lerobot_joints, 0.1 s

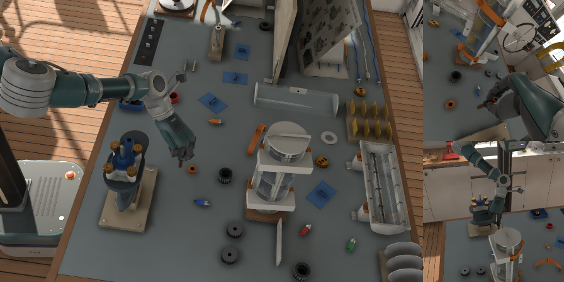R joints 96 48 -123 91 -129 65 -77, 620 -303 175, 1 -2 -100, 74 -67 2, 2, tips 16 37 124, 24 53 125, 6 56 125, -9 41 59, -21 40 53. Torso joints 826. Camera 596 -1042 1163, 9 62 -78, 100 -3 9
{"j1.pos": 95.8, "j2.pos": 47.9, "j3.pos": -122.6, "j4.pos": 91.0, "j5.pos": -129.3, "j6.pos": 64.5, "j7.pos": -76.6, "grip.pos": 2, "thumb_x.pos": 15.6, "thumb_y.pos": 37.4, "thumb_z.pos": 123.6, "index_x.pos": 24.1, "index_y.pos": 52.8, "index_z.pos": 124.9, "middle_x.pos": 6.0, "middle_y.pos": 56.0, "middle_z.pos": 125.0, "ring_x.pos": -9.4, "ring_y.pos": 40.5, "ring_z.pos": 58.5, "little_x.pos": -21.2, "little_y.pos": 40.2, "little_z.pos": 53.3, "t1.pos": 826.2}

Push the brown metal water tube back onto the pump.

{"j1.pos": 102.3, "j2.pos": 54.2, "j3.pos": -122.3, "j4.pos": 99.6, "j5.pos": -127.8, "j6.pos": 65.1, "j7.pos": -85.4, "grip.pos": 0, "thumb_x.pos": 16.4, "thumb_y.pos": 49.1, "thumb_z.pos": 119.7, "index_x.pos": 22.4, "index_y.pos": 46.6, "index_z.pos": 122.3, "middle_x.pos": 5.6, "middle_y.pos": 50.3, "middle_z.pos": 121.5, "ring_x.pos": -9.5, "ring_y.pos": 41.3, "ring_z.pos": 57.1, "little_x.pos": -21.0, "little_y.pos": 40.8, "little_z.pos": 52.6, "t1.pos": 826.2}
